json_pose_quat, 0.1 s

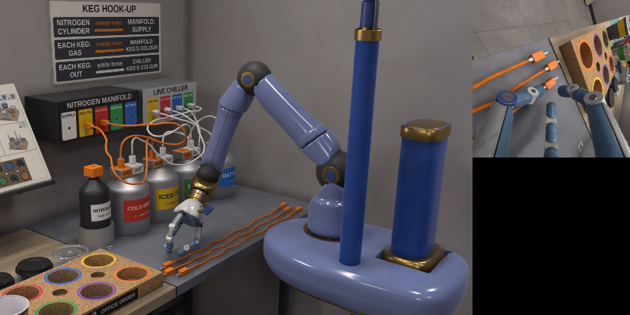R 420 245 45, -10 74 -67, 82 44 37, 25, tips 0 -20 146, 17 10 146, -18 10 146. Base. Camera -568 1346 702, 56 -79 -26, -81 -58 2
{"arm": {"position": [0.420, 0.245, 0.045], "rotation": [0.227, -0.404, -0.819, -0.338], "gripper": 0.025, "thumb": [0.000, -0.020, 0.146], "index": [0.017, 0.010, 0.146], "middle": [-0.018, 0.010, 0.146]}, "base": [0.000, 0.000, 0.000]}

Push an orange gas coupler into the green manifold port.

{"arm": {"position": [0.418, 0.251, 0.043], "rotation": [0.213, -0.423, -0.814, -0.336], "middle": [-0.017, 0.011, 0.146]}}
